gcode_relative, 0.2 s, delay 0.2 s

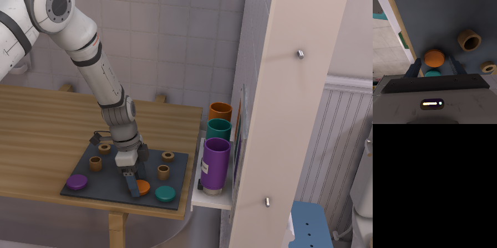R 621 -155 35, 5 -23 -97, 98 20 0, 72. Base. Camera -177 -507 735, 83 24 -50, 32 -95 7

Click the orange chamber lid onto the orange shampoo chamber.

G91 G1 X-0.3 Y0.1 Z0.2
